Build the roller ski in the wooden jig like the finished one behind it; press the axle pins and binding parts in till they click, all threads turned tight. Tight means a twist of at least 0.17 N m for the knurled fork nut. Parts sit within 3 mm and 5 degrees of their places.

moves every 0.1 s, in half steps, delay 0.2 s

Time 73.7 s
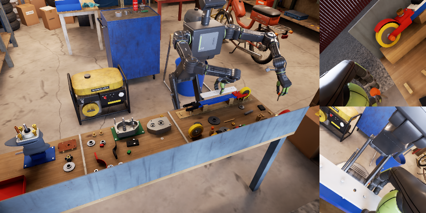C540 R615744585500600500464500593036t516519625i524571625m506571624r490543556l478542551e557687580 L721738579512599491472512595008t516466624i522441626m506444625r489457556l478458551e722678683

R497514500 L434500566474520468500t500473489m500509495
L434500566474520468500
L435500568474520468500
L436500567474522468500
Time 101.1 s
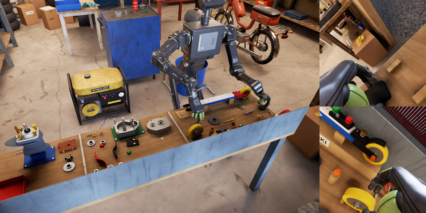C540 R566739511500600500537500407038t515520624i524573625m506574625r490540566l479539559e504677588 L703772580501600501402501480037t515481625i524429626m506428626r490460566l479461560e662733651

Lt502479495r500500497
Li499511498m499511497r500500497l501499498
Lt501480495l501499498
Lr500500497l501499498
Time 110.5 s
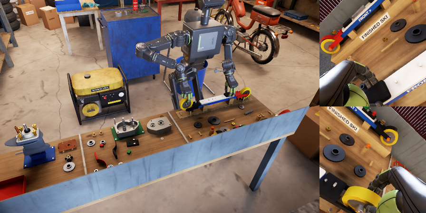C540 R554741561500600499537499407018t516529624i524563625m506563625r490543556l478542551e476675614 L638752594502600500464501593033t515478624i524430625m506430625r490457556l478459551e657746674

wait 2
L502502504t502470491i498515496m500515494
L502508504t503460484i497521493m500520491
L502512504t504459484
L502518504t504459483i497522493m499521491
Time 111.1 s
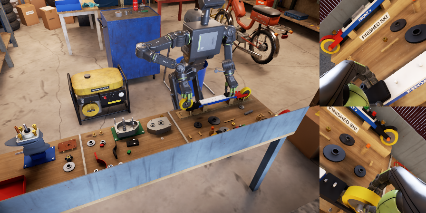C540 R554741561500600499537499407018t516529624i524563625m506563625r490543556l478542551e476675614 L638752594502600500464501593033t515478624i524430625m506430625r490457556l478459551e657746675

L502524504
L502528504
L503530502
L503532502
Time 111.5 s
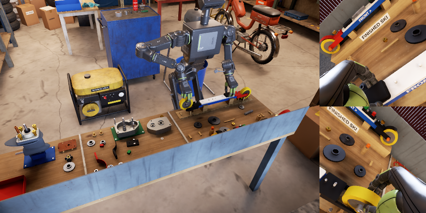C540 R554741562501600499537499407018t516529624i524563625m506563625r490543556l478542551e476675614 L637753594502600498464502593032t514478624i523431625m507431625r490457556l478459551e657746675

L503534502
Rt501522492
hold
hold
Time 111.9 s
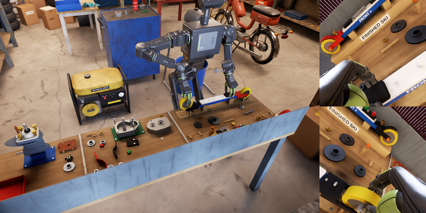C540 R554741562501600499537499407018t516529624i524563625m506563625r490543556l478542551e476675613 L637753594502600498464503593032t514478624i523431625m507431624r490457556l478459551e657746675

L502524504503500500500t503475493i499512497m499511496e510502510
L502514504t500497500i500501500m500501500e516498505
L502506501500500500500t500502500i500498500m500498500e518496499
L500500503t500504500i500496500m500497500e517496498
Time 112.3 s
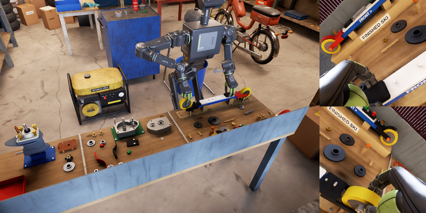C540 R554741562500600499537499407018t515529624i524563625m506563625r490543556l478542551e476675614 L637753594502600498464503593033t514478624i523430625m506430625r490457556l478459551e658746675

L500498503t501508500i500491500m500491500r500501502l500501501
L500494503t501508500i500489500m500489500r500502504l500501503
L500480503t501505500i500494500m500493500r500503505l501502507
L506466499t501493500i501504500m500504500r500502508l501502508
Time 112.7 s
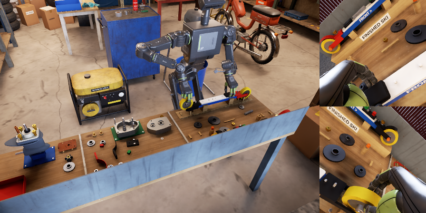C540 R554741561500600499537499407018t515529624i524563625m506563625r490543556l478542551e476675614 L637753594502600498463503593049t514486624i523422625m506422625r490458558l478459552e660745674

L526468482499498502500t501492500i501510500m500510500r500501507e517484468
L549478462502494501500i501505500m500506501l500500503e546472460
L569494450502490501500t500496500i500505500m500504500e568462461
L576508445500490500500m500502500e558468474
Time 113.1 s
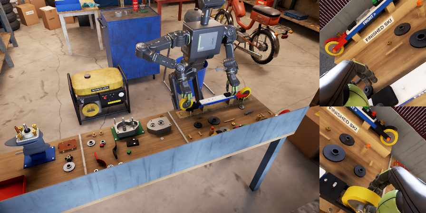C540 R554741561500600499537499407018t515529624i524563625m506563625r490543556l478542551e476675614 L642747590502600498462502592038t515481624i524427625m506427625r490460566l479461560e665742668

L580516443500490500500t500498500e536476480
L578516444502490501500t500498500
L574520446500490503500t501485497i499508498m500507498r500500498l500500498
L568526451499490502500t500494499i500503499m500503499r500500499l500500499
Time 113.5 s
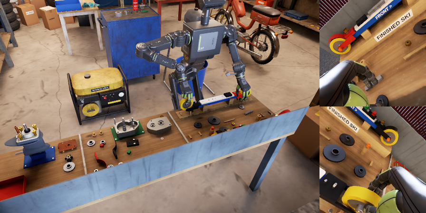C540 R554741561500600499537499407018t515529624i524563625m506563625r490543556l478542551e476675614 L659750577501600500454500589034t515478624i524430625m506429625r490460566l479461560e674736663

L548536467498492499500t501482496i499509498m500509498r500500498l500500498
L526540482498494499500t499507502i501495501m500496502r500500501l500500501
L509526495
L502508501
